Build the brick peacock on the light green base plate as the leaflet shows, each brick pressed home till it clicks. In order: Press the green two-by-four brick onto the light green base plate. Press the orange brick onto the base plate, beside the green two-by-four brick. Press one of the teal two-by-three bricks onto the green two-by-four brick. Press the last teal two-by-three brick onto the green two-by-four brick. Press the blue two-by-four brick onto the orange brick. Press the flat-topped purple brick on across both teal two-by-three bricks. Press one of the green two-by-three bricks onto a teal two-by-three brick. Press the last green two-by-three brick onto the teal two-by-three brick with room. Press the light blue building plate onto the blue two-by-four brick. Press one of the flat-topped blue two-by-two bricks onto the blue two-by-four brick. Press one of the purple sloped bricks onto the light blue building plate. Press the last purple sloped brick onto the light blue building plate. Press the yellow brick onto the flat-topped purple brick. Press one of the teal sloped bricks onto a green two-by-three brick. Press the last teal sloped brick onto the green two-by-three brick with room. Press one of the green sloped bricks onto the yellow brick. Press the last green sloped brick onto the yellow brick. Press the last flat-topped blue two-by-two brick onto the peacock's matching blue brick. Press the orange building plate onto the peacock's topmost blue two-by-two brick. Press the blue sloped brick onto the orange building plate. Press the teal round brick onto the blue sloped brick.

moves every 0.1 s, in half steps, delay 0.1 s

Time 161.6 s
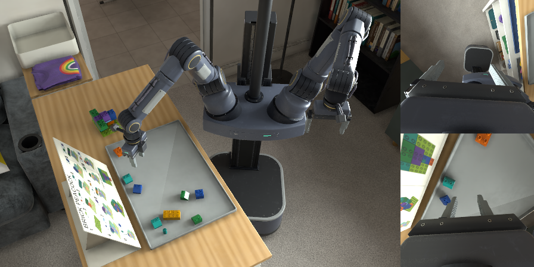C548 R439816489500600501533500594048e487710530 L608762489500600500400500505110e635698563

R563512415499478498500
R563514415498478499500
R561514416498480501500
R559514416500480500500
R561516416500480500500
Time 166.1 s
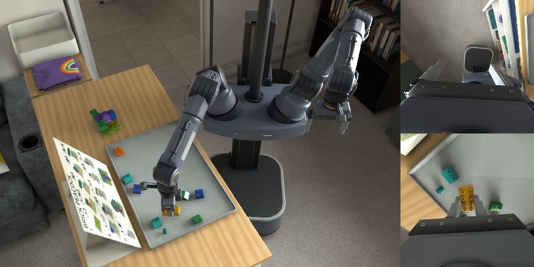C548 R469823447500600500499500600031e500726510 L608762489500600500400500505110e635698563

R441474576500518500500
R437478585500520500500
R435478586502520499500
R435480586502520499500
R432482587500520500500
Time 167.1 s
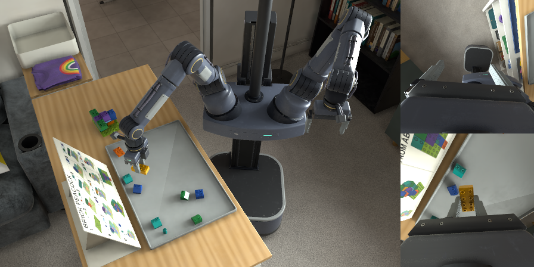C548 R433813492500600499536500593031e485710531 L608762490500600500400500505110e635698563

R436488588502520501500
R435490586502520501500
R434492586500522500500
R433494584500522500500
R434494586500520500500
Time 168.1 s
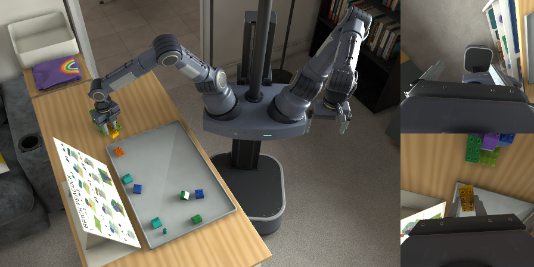C548 R398810536500600500568500573031e464714542 L608762490500600500400500505110e634698563

R437502585501520502500
R439504583501520502500
R445506575500518500500
R458512556500512500500
R475516536501508502500
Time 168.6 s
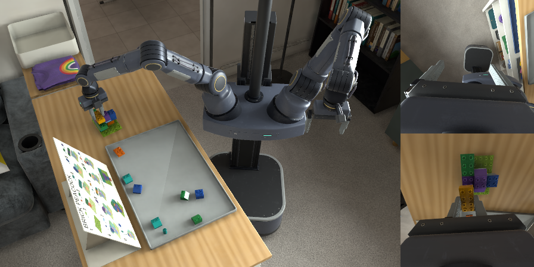C548 R381812556501600500580499560031e451723545 L608762490500600500400500505110e634698563

R490510515
hold
R502498501
hold
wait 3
R505498503
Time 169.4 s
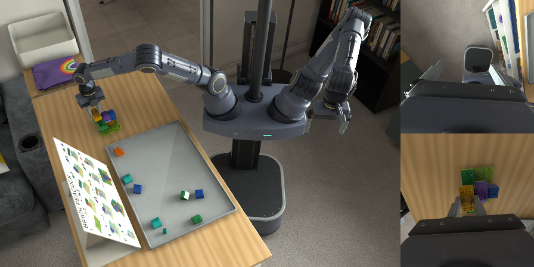C548 R379814559500600501581500558031e450724545 L607762489500600500400500505110e634698563

hold
hold
hold
R505498503
R507500504
R506502505
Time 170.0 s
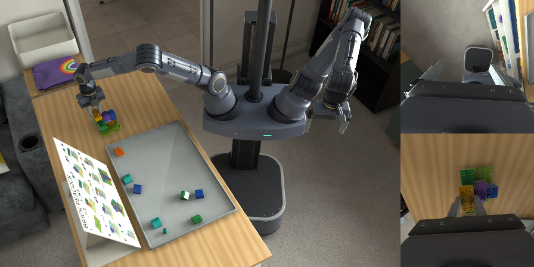C548 R380814560500600501581500558031e450724545 L607762489500600500400500505110e634698563

R503506503
R503506503
R503504503
R503502503
R505502503
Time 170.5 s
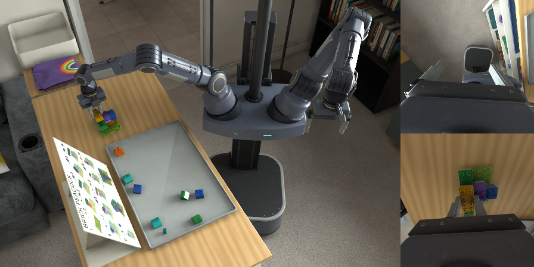C548 R380816560500600501581500558031e450724545 L608762489500600500400500505110e634698563

R503502503
R502502501498500501500
R501506502
R502512501499500498500
R502522501
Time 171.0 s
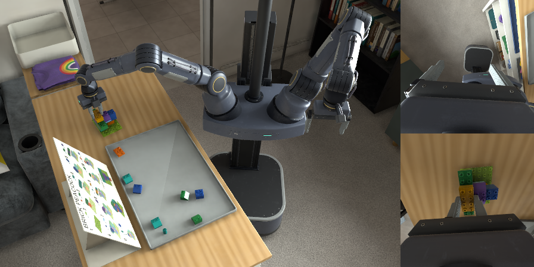C548 R380816560500600500581500558031e449724545 L608762490500600500400500505110e634698563

R502532501
R502530501
hold
hold
R502514501
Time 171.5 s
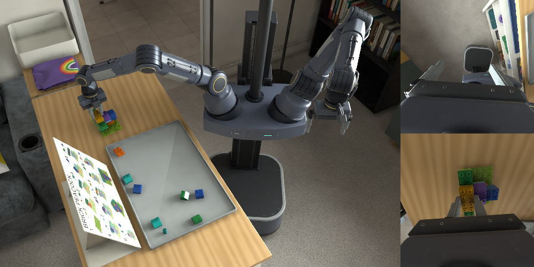C548 R380817560500600500581500558031e449725545 L608762490500600500400500505110e634698563

R502502501500500500512
R502498501
hold
hold
hold
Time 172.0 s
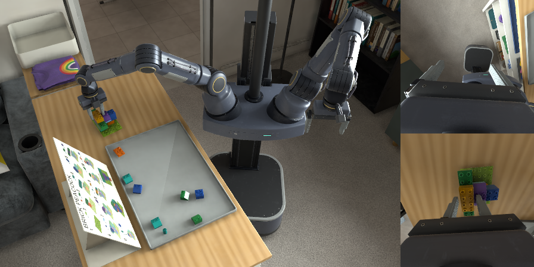C548 R380817560500600500581500558043e449725545 L607762489500600500400500505110e634698563

hold
R505478496500500500506
R511460486
R523462464e531478485
R538478437e539478476
R549492417
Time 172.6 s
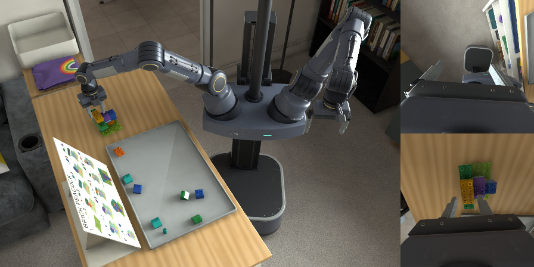C548 R383811554500600500581500558049e456720543 L608762490500600500400500505110e634698563

R553498410500502500500
R555502405
R556506406
R558512406
R556516406
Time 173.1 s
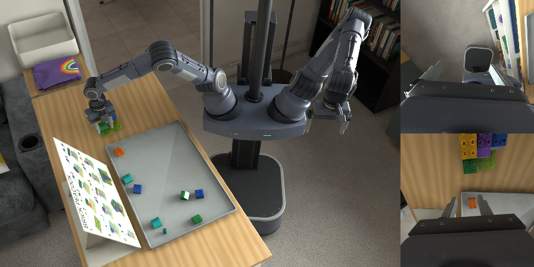C548 R399812527500600500582500558049e468716535 L608762490500600500400500505110e634698563

R554518407
R554522407500502500500
R555526405
R553528410
R551532412e529528450
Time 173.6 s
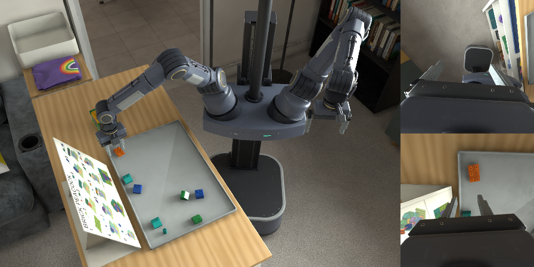C548 R413818504500600501582500557049e476719525 L608762489500600500400500505110e634698563

R549532417
R539528434
R528520454
R515510479498502499500
R505502494
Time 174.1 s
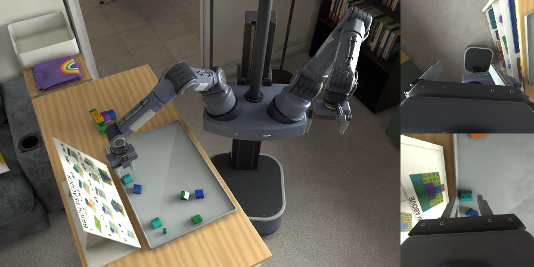C548 R423826486500600500583500556049e482724516 L608762489500600500400500505110e635698563

R501498502500500500500
hold
R501498502
hold
hold
